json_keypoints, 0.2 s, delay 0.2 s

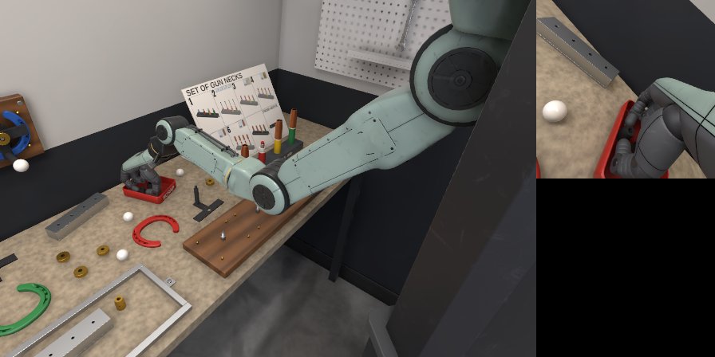R 548 550 11, 0 0 -100, 44 90 0, 13, tips 22 33 128, 24 76 131, 8 54 76, -14 52 68. Base. Camera -289 299 644, 81 -13 -57, -12 -99 5
{"arm": {"points": [548.4, 550.1, 130.7, 541.1, 535.6, 10.7, 555.6, 564.7, 10.7], "thumb": [22.2, 33.2, 128.2], "index": [24.1, 75.7, 130.7], "middle": [7.9, 54.0, 76.2], "ring": [-13.7, 51.5, 68.2]}, "base": [0.0, 0.0, 0.000]}

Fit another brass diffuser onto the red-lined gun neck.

{"arm": {"points": [547.5, 550.7, 138.7, 539.8, 535.6, 18.7, 555.1, 565.8, 18.7], "thumb": [22.1, 33.4, 129.2], "index": [23.2, 79.9, 130.7], "middle": [7.9, 52.0, 88.3], "ring": [-13.7, 49.5, 77.5]}}
